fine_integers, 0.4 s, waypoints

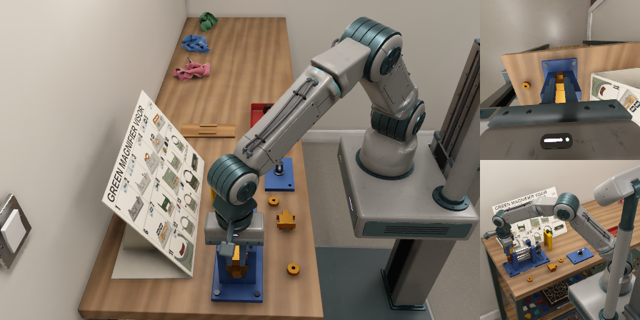R 473 414 994, 0 0 -100, 100 1 0, 15. Base. Camera 431 913 1684, 4 -76 -65, -100 -4 -2
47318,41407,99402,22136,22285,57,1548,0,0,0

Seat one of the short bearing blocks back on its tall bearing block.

47324,41487,99572,22240,22228,15,3048,3,2,0
